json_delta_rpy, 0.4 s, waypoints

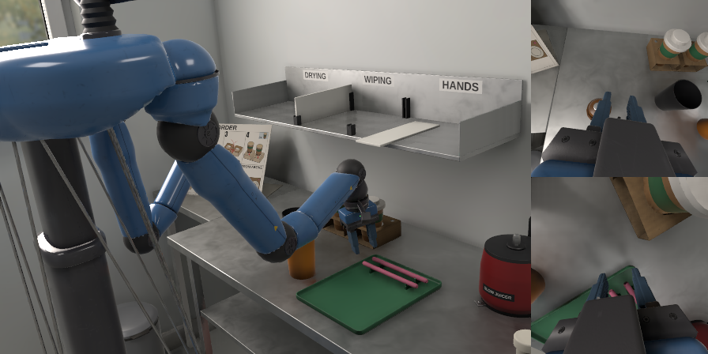R 614 -115 51, 15 -1 -99, 93 -33 14, 44. L 518 296 166, 70 -12 -71, -17 -99 0, 31. Base. Camera -349 -1077 724, 54 78 -31, 80 -59 -10

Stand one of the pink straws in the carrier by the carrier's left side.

{"right": {"position": {"x": -2.1, "y": -32.0, "z": -6.6}, "rotation": {"roll": -6.6, "pitch": 10.9, "yaw": 15.3}, "grip": 0.41}, "left": {"position": {"x": -0.1, "y": 0.0, "z": -0.1}}, "base": {"forward": 0.0, "left": 0.2, "turn_left": 0.0}}
